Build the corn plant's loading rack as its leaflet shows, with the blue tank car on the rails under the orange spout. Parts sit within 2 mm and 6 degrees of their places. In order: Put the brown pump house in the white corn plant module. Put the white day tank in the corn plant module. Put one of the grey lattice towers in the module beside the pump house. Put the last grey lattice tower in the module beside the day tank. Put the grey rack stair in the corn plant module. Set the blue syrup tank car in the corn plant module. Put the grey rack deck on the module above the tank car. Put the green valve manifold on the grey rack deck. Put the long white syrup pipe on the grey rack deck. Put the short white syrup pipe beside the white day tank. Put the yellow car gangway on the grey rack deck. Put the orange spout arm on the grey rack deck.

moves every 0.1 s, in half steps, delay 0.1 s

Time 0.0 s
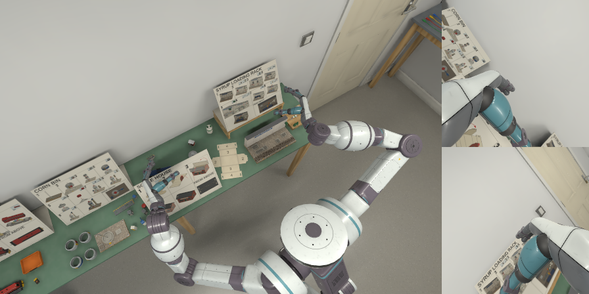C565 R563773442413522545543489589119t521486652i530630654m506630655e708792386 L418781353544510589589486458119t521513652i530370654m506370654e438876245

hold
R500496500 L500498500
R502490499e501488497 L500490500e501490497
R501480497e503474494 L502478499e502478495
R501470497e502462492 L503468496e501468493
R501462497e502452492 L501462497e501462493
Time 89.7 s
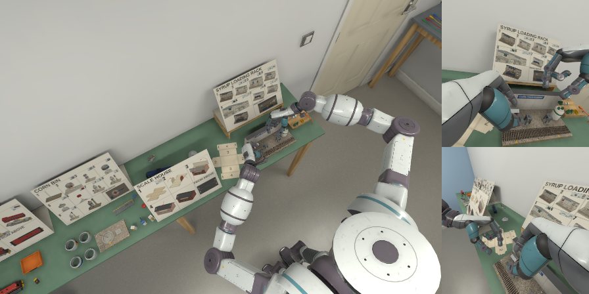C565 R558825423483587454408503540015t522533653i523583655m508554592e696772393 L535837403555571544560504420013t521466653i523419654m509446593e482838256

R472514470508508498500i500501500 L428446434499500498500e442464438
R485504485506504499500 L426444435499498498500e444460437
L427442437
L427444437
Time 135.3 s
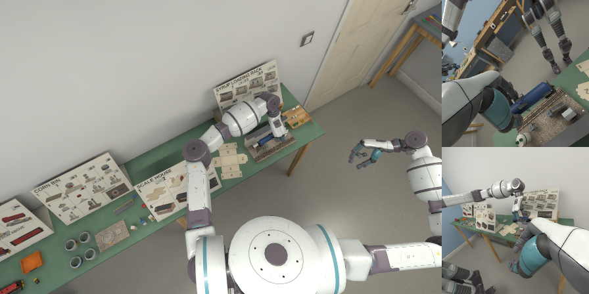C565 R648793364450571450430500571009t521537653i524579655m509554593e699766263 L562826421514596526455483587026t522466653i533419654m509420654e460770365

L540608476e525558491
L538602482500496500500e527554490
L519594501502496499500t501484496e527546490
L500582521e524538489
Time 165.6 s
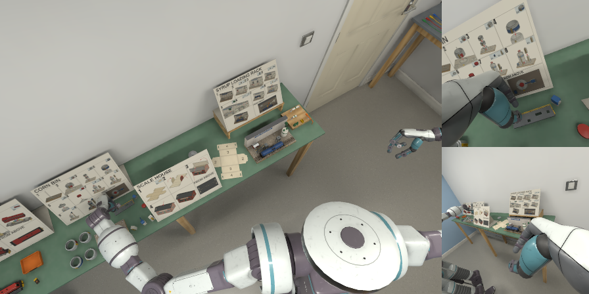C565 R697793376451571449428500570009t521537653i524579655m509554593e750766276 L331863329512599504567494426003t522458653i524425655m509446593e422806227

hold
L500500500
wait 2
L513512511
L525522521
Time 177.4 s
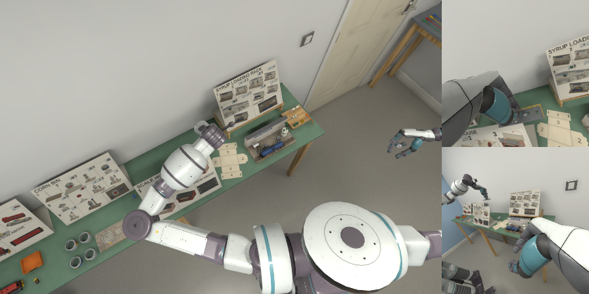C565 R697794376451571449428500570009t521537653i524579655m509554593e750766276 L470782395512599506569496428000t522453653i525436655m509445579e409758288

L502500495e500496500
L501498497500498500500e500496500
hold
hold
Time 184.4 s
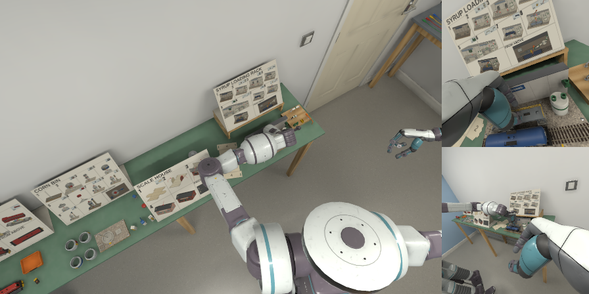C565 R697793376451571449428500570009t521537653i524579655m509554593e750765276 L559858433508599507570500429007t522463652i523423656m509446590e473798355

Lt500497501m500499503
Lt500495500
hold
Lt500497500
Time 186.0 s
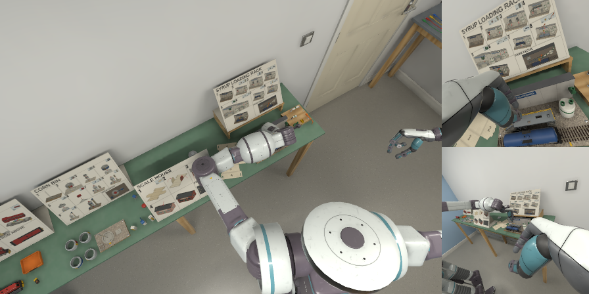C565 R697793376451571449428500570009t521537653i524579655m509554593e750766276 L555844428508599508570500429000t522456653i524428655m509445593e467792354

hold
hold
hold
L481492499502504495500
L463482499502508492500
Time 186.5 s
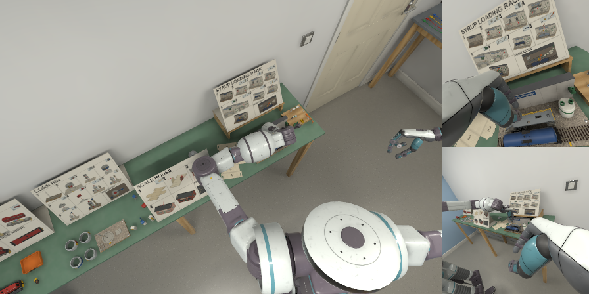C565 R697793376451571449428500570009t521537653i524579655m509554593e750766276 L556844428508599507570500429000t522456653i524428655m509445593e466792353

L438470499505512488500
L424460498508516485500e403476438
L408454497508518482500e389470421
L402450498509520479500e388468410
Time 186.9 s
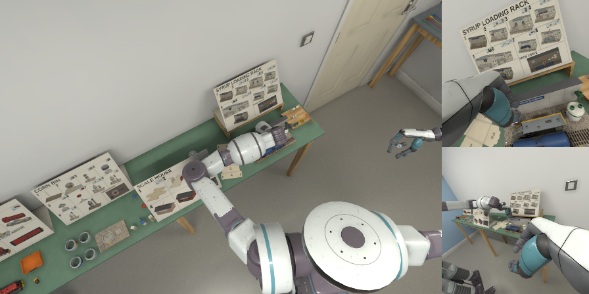C565 R697794376451571449428500570009t521537653i524579655m509554593e750766276 L546839428516598510564497423000t522456653i524428655m509445593e454790346

L401452497508520477500e392468401
L400452499508520477500e401468396
L400450499511520478500e411466393
L397456499511520478500e419466391
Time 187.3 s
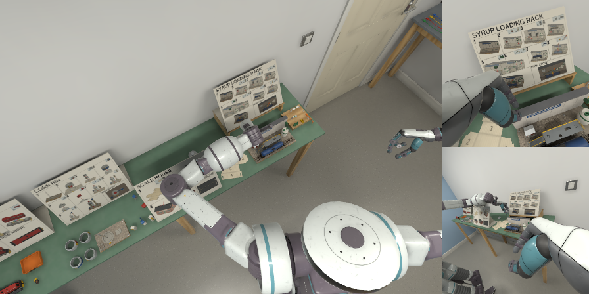C565 R697793376451571449428500570009t521537653i524579655m509554593e749766276 L527829428530594512552494415000t522456653i524428655m509445593e433783327

L394466498508522477500
L394468500510522476500
L391474500510522476500
L389478501510524476500
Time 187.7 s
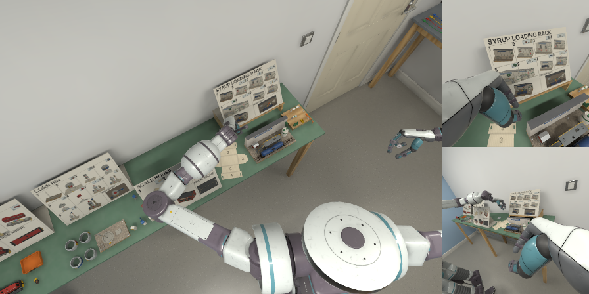C565 R697793376451571449428500570009t521537653i524579655m509554593e750766276 L504820427547587513536494407000t522456653i524428655m509445593e416775301

L389480501510524476500
L390482502512522475500
L396484501510520476500
L406486503509518479500e489494467
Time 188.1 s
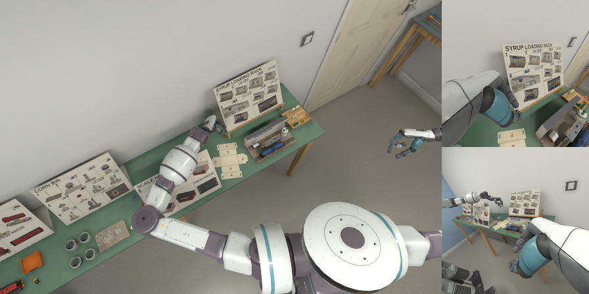C565 R697793376451571449428500570009t521537653i524579655m509554593e750766276 L483815427562578510520497402000t522456653i524428655m509445593e411772288

L431488503508514485500
L452492503505508488500
L478496501503504494500
hold
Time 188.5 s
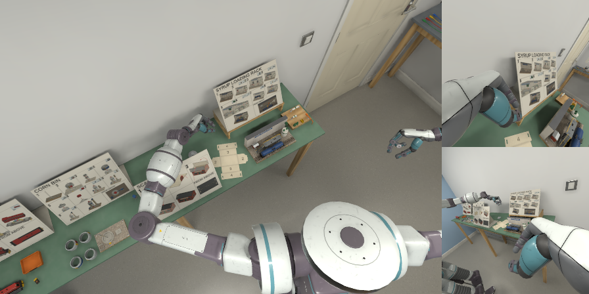C565 R697793376451571449428500570009t521537653i524579655m509554593e749766276 L471813427569571508511500401000t522456653i524428655m509445593e410772285

hold
hold
hold
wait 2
R500502500500502500500
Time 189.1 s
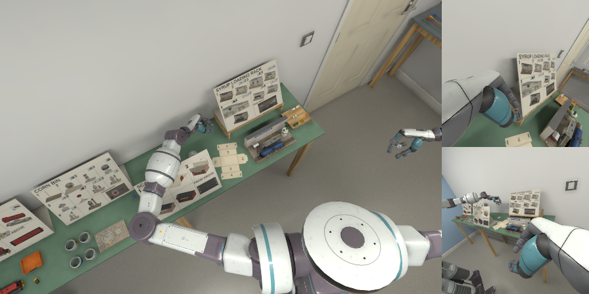C565 R697793376451571449428500570009t521537653i524579655m509554593e749766276 L470813427570571508511501401000t522456653i524428655m509445593e410772285

R502506499499504498500
R502510499499506498500
R501514502498508496500e497524490
R501520502498512496500e496534488
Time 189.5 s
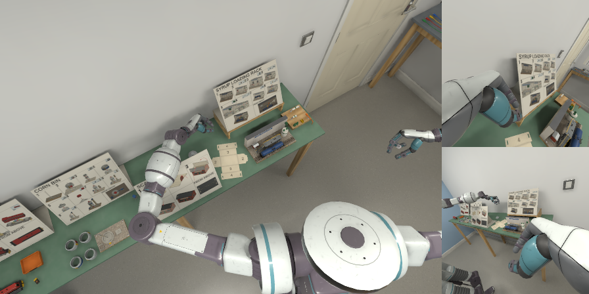C565 R697796376450571450431502573009t521537653i524579655m509554593e749768275 L470813427570571508511501401000t522456653i524428655m509445593e410772285

R498522505500514496500e494542485
R497530506498516496500e493544483
R492526511501518497500e491552482
R489532513499518498500e488558486
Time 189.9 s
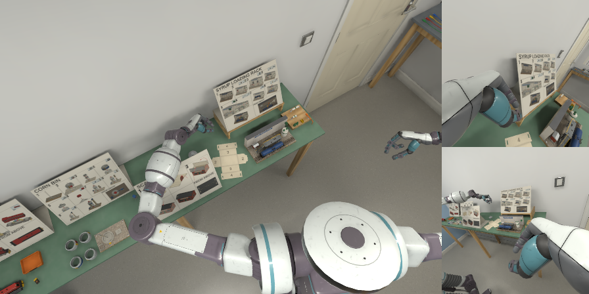C565 R696800378447572454438504579009t521537653i524579655m509554593e748774273 L470813427570571508511501401000t522456653i524428655m509445593e410772285

R484530517499520498500e485562490
R480528522499520498500e482566496
R473526526502520499500e479568500
R468526529503518501500e478568505
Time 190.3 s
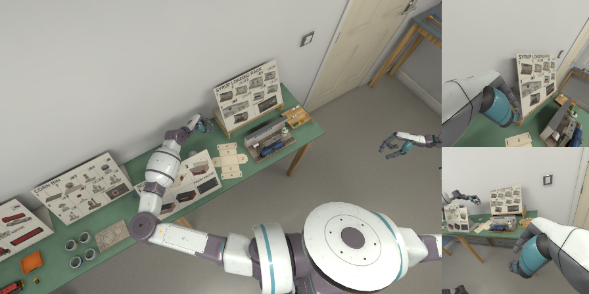C565 R693806382443572461450506586009t521537653i524579655m509554593e746786271 L470813427570571508511501401000t522456653i524428655m509445593e410772285

R465520532504516503500e476566511
R462516534504516503500e474564514
R460512535504516503500e475558516
R461508532504514503500e475552518
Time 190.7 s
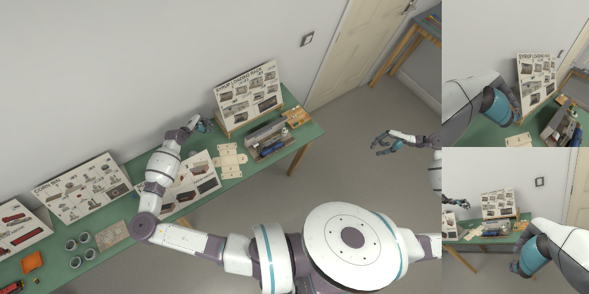C565 R685810389438572469460504591009t521537653i524579655m509554593e741799273 L470813427570571508511501401000t522456653i524428655m509445593e410772285

R463508529502510504500e476548519
R467500527505508504500e478540519
R471500522504508503500e483530514
R479500516e487524509
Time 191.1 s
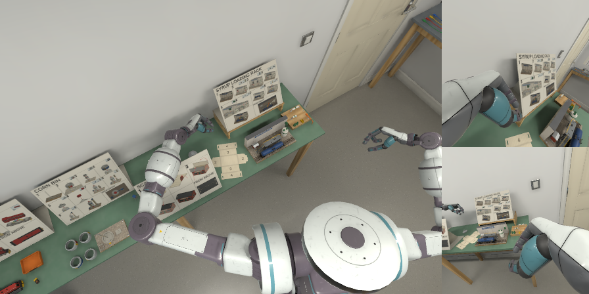C565 R677811396434571475467502594009t521537653i524579655m509554593e736810278 L470813427570571508511501401000t522456653i524428655m509445593e410772285

R487500509501504502500
R494498506
hold
R500500500
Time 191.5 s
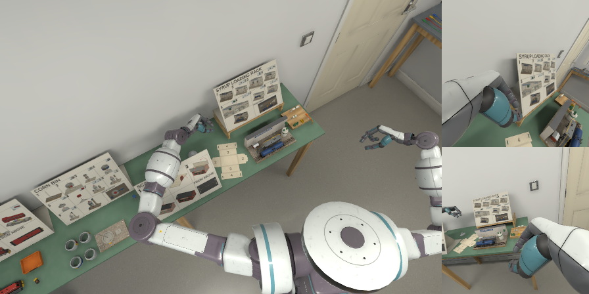C565 R675811397433571477468501595009t521537653i524579655m509554593e735811279 L470813427570571508511501401000t522456653i524428655m509445593e410772285

hold
Rt500499500i499501500
R494502506502504499500t500496500i499504500
R483506516500510500500t500492501i499508500
R467512527500520500500t500490501i499510500
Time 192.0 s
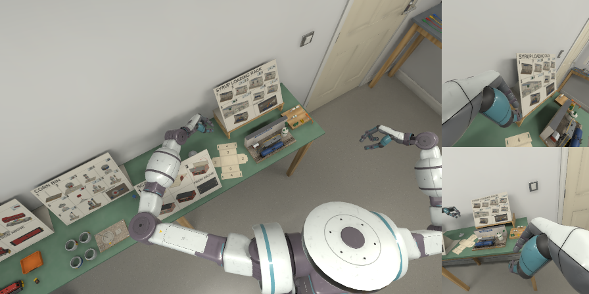C565 R674812398433571479470500595012t521535653i523581655m509555593e735812279 L470813427570571508511501401000t522456653i524428655m509445593e410772285

R455514538501528502500t500493500
R446518547501534502500
R440520553501538502500
R435520553502540499500
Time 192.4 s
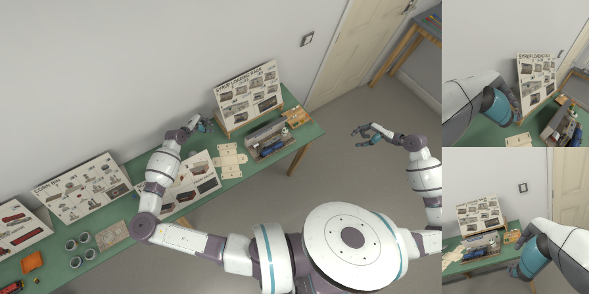C565 R663816408429570494493501600025t521527653i522590655m509555593e733813281 L470813427570571508511501401000t522456653i524428655m509445593e410772285

R435520553503540501500
R437520552503540501500e475532529
R435522553503540501500
R435526556503540501500
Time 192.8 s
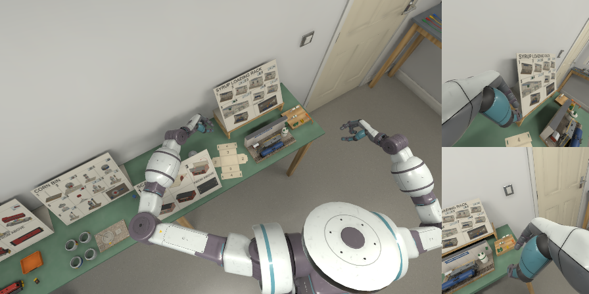C565 R651820420431571513520501598025t521527653i522590655m509555593e729818287 L470813427570571508511501401000t522456653i524428655m509445593e410772285

R435534556503540501500
R435546556501542502500
R435554556500542500500
R435564556500540500500
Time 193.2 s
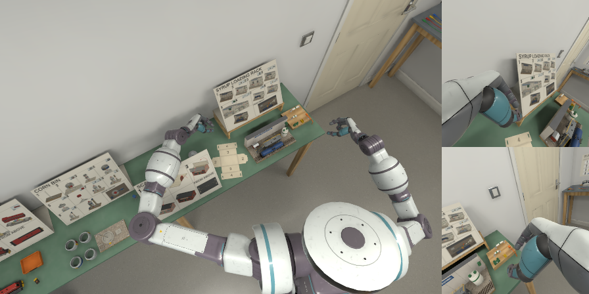C565 R639828430435570530543501590025t521527653i522590655m509555593e717831295 L470813427570571508511500401000t522456653i524428655m509445593e410772285

R435570556502540499500
R435574556502540499500
R435574556500540500500e364574534
R435576556500540500500e364560534
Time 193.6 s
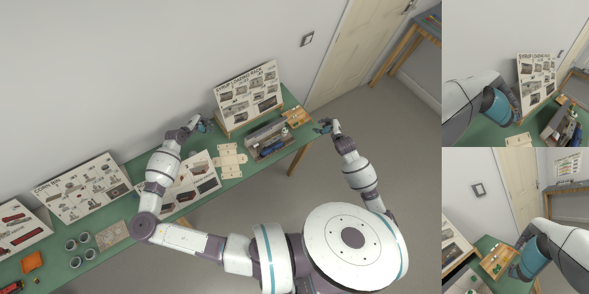C565 R627842442446570546565501576025t521527653i522590655m509555593e692850303 L470813427570571508511500401000t522456653i524428655m509445593e410772285

R435576557500540500500
R436572555502538499500
R441568550502534499500
R451558540500530500500e401516526
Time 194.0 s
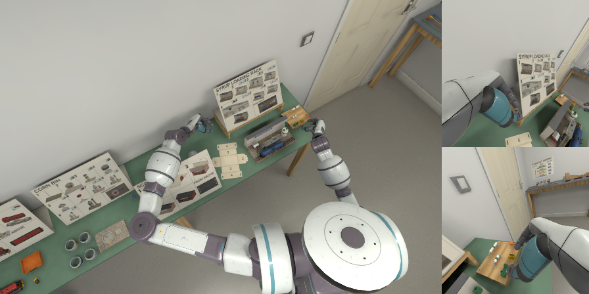C565 R615857453459570558582501557025t521527653i522590655m509555593e665860309 L470813427570571508511501401000t522456653i524428655m509445593e410772285

R464542531500522500500
R480524518499514498500
R492512506
hold
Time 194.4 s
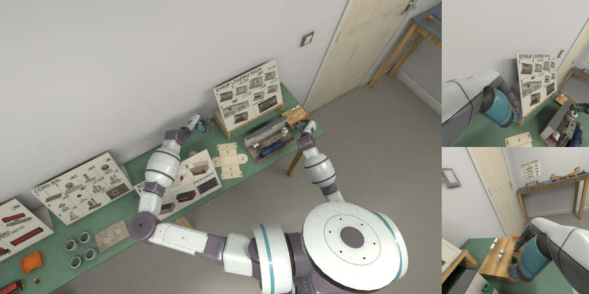C565 R608865459467570563589501545025t521527653i522590655m509555593e649862313 L470813427570571508511500401000t522456653i524428655m509445593e410772285

hold
hold
hold
R493512499
R488522499500502500500
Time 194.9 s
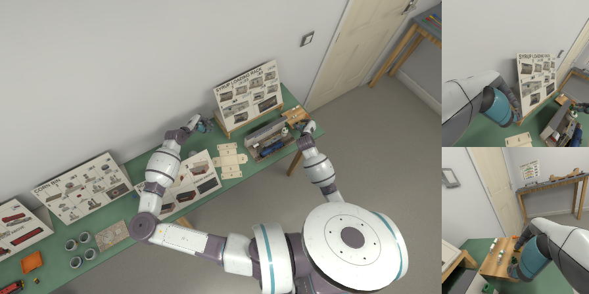C565 R609865459468571563589501545025t521527653i522590655m509555593e649862314 L470813427570571508511501401000t522456653i524428655m509445593e410772285

R488528502e497500499
R492524506e510496506
R498520508e511496508
R497522506e504500503
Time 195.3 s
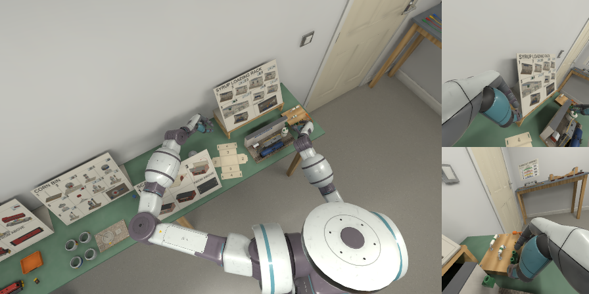C565 R606870460469570564590500544025t521527653i522590655m509555593e648862314 L470813427570571508511501401000t522456653i524428655m509445593e410772285

R498512505
hold
hold
hold
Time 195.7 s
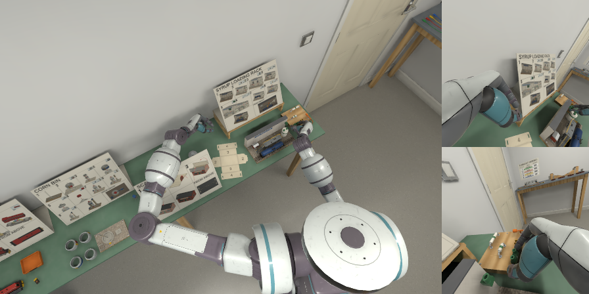C565 R606872460468570564590500544025t521527653i522590655m509555593e649862314 L470813427570571508511501401000t522456653i524428655m509445593e410772285

hold
Rt501503500i500497500
Rt500506500i500494500
hold
Rt500504500i500494500
Rt500499500i500494500
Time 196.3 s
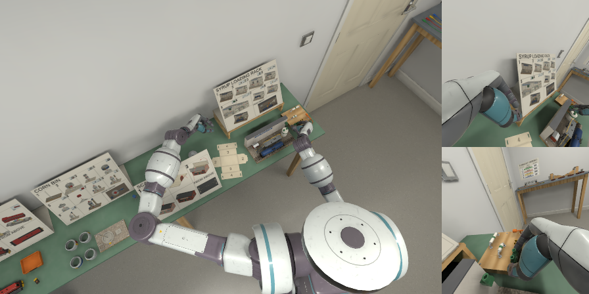C565 R606872460468570564590500544020t521530653i523586655m509555593e649862314 L470813427570571508511500401000t522456653i524428655m509445593e410773285

Ri500497500
Rt500505499i500495499m500500499
Rt501510498i501491497m500500496
Rt501514497i502488496
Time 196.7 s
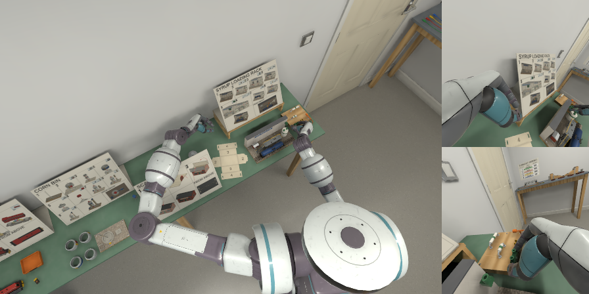C565 R606872460468570564590500544019t521529653i523583655m509555593e649862314 L470813427570571508511501401000t522456653i524428655m509445593e410773285

Ri502489497m500500496
Rm500500496
Rm500500496
Rm500500496
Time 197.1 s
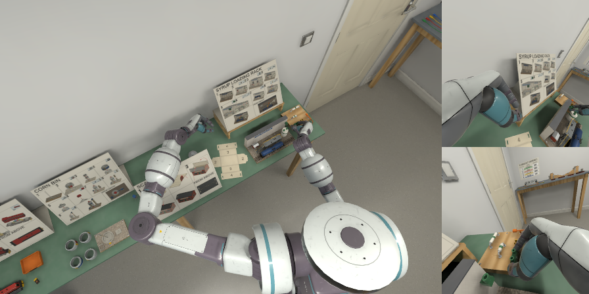C565 R606872460468571563590501544018t521530653i524581654m509555588e649862314 L470813427570571508511501401000t522456653i524428655m509445593e410773285

R498500501
R500488500m500500496
R500472500
R499460498t502509499i500493499m500500496
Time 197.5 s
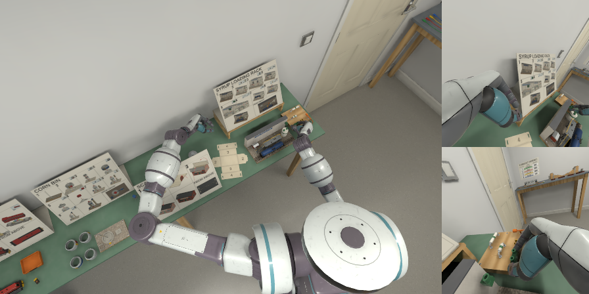C565 R606871460468571563590501544016t521532653i524581654m509555583e649862315 L470813427570571508511500401000t522456653i524428655m509445593e410773285

R496452497t502505499i500496499m500501497
R494438494501500502500m500501499e499490519
R490416494t501504499m500500501e496488527
R485400490499500503500t500505499i501494499e490486533
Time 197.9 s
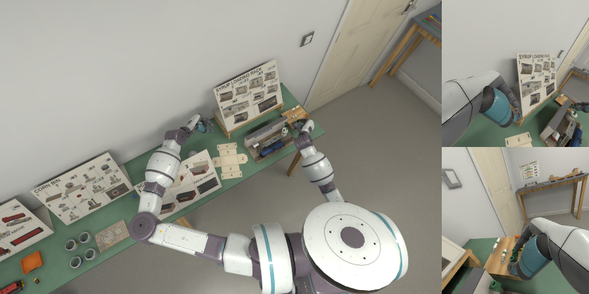C565 R605859460468570564590501544017t522532653i523582655m509556580e648860318 L470813427570571508511501401000t522456653i524428655m509445593e410772285

R474400482t500506499i501493499e502478542
R454412466499500503500t500508499i501492499m500500499e508478541
R435436451499500503500t500509499i501491498e496486527
R417466438497500504500t501510498i502490497e494492519
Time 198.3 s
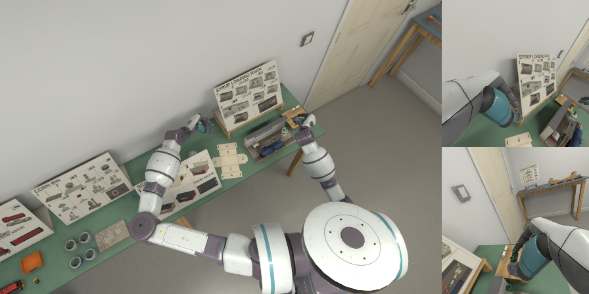C565 R600841456467569564590502544016t522532653i523582655m509555580e648857324 L470813427570571508511501401000t522456653i524428655m509445593e410772285

R409478433t501511498i502489497m500501499e483496511
R407490432499500503500e485496510
R408502431497500504500e483498507
R422528440e484508491
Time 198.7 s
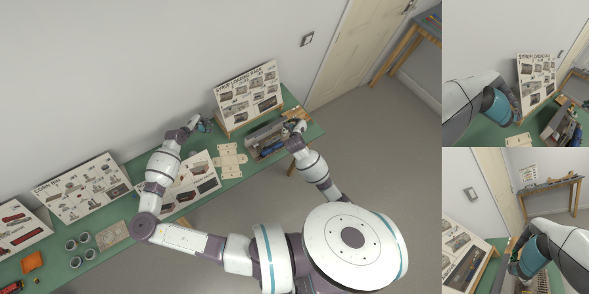C565 R581836441466569564590504543016t521532653i523581655m509556579e645856327 L470813427570571508511500401000t522456653i524428655m509445593e410772285

R439560446497498504500e483522464
R463588461e495530448
R482588475499500503500t501508498i501493498e507524451
R492574486499500503500t501505499i500496499e510516460
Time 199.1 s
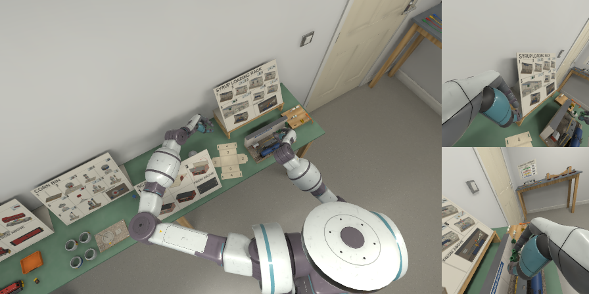C565 R570848431465569563590506543016t521532653i523581655m509556579e643861319 L470813427570571508511500401000t522456653i524428655m509445593e410772285

R497554490m500499501e510510472
R500528496i500494499m500499502
Ri500495499
Rt500504499i501495499
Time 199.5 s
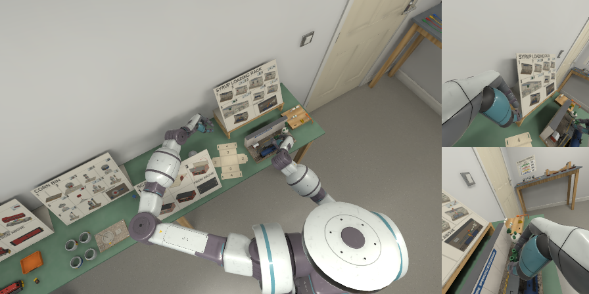C565 R569857429464569563590507543017t522532653i523582655m509555580e644862315 L470813427570571508511501401000t522456653i524428655m509445593e410772285

Rm500500501
hold
hold
R499502503497498499500
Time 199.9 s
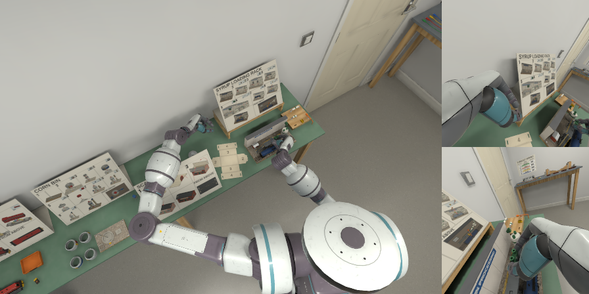C565 R569857429464569563590507543017t522531653i523582655m509555581e644862315 L470813427570571508511501401000t522456653i524428655m509445593e410772285

R499502507495496496500
R500506509494496494500
R499508507
R499508503497498499500
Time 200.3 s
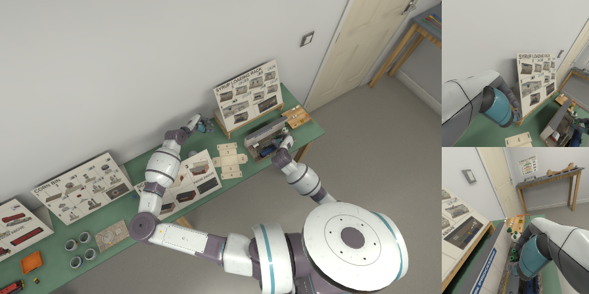C565 R569859431465572560589506545017t522531653i523582655m509555581e644861317 L470813427570571508511501401000t522456653i524428655m509445593e410772285

hold
hold
hold
R500500500500502500500
hold
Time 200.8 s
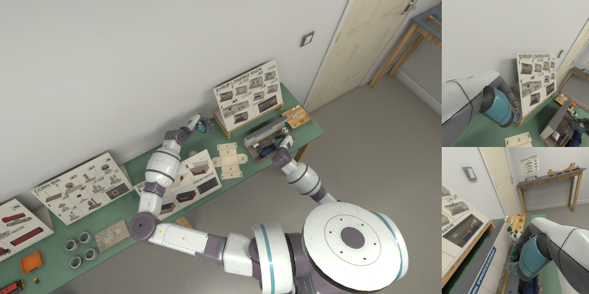C565 R569859431464572559589507546017t522531653i523582655m509555581e645861317 L470813427570571508511501401000t522456653i524428655m509445593e410772285

R499502498
R499504498
R500506500
R500506500
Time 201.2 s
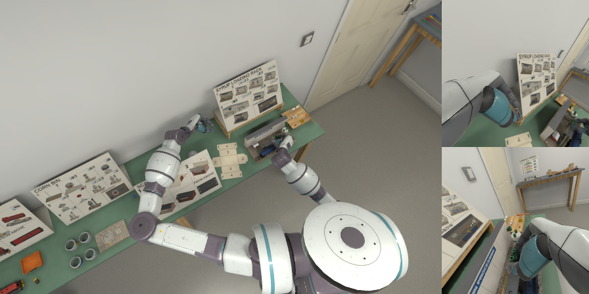C565 R569859430465572560589507545017t522531653i523582655m509555581e644862316 L470813427570571508511501401000t522456653i524428655m509445593e410772285

R502508499
R502508499
R503506501
hold
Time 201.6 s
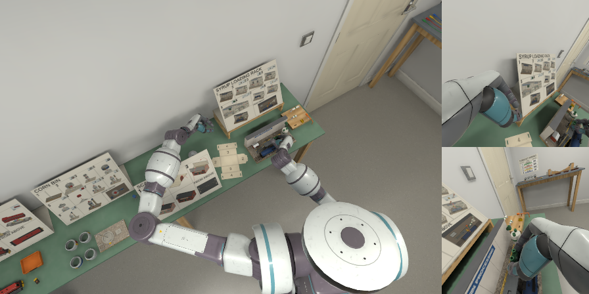C565 R569861430465572560589507545017t522531653i523582655m509555581e644862316 L470813427570571508511500401000t522456653i524428655m509445593e410772285

R500502500
hold
hold
Rt500503500i500498500
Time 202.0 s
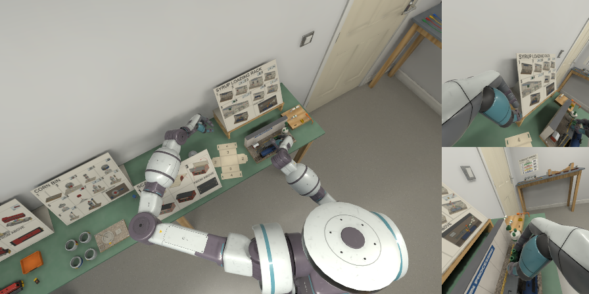C565 R570861430465572560589506545017t522531653i523582655m509555581e644862316 L470813427570571508511501401000t522456653i524428655m509445593e410772285

Rt500499500i499500500
Ri500501500
hold
Rt500499500i500502500
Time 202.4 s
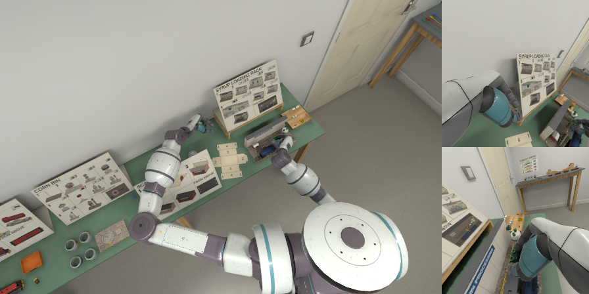C565 R569861430465572560589506545019t521530653i523582655m509555581e644862316 L470813427570571508511501401000t522456653i524428655m509445593e410772285

hold
Rt500496500i499505500
Rt500497500i499505500
Rt500499500i499506500
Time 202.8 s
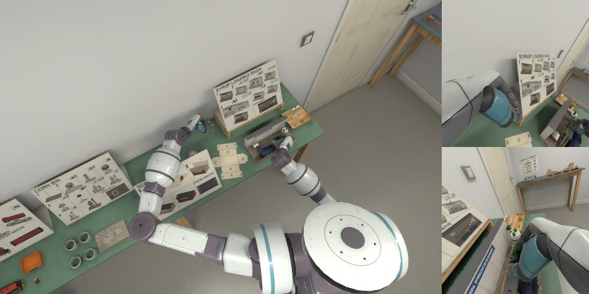C565 R569861430465572560589506545021t521528653i523584654m509555581e644862316 L470813427570571508511501401000t522456653i524428655m509445593e410772285

hold
R504494498i499505501
R505482493
R508468489e506496506
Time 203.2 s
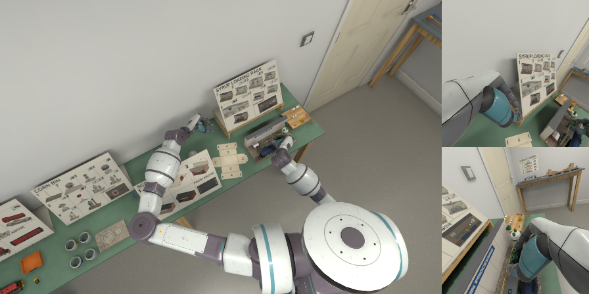C565 R570860430465572560589506545024t521527653i522589655m509555581e645862315 L470813427570571508511500401000t522456653i524428655m509445593e410772285

R506456486i500499500e506496511
R510460481m500499504
R513474473m500500507
R512486475m500500508
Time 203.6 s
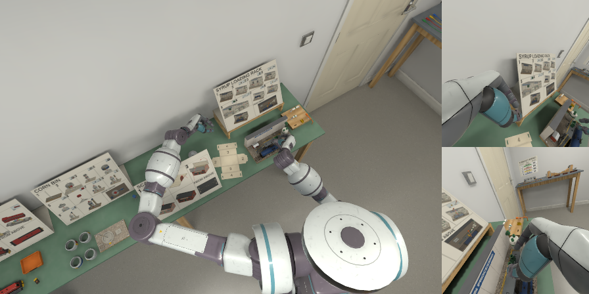C565 R572852426465572560589507545024t521527653i522589655m509554585e646862316 L470813427570571508511500401000t522456653i524428655m509445593e410773285

Rm500500507
hold
R498500501
Rm500500501
